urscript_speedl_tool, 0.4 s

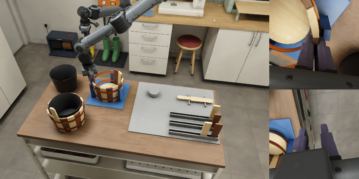R -341 875 1445, 0 100 0, 9 0 100, 25. L -280 1008 1129, 9 100 1, -97 9 -20, 10. Base. Camera 1155, 1 69 72, 100 -1 0

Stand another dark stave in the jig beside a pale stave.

speedl(in_tool([0.000, 0.000, 0.000, 0.00, 0.00, 0.00]), a=5) # right
rq_move(186) # right
speedl(in_tool([0.000, 0.000, 0.000, 0.00, 0.00, 0.00]), a=5) # left
rq_move(170) # left
set_base([0.000, 0.000, 0.000])
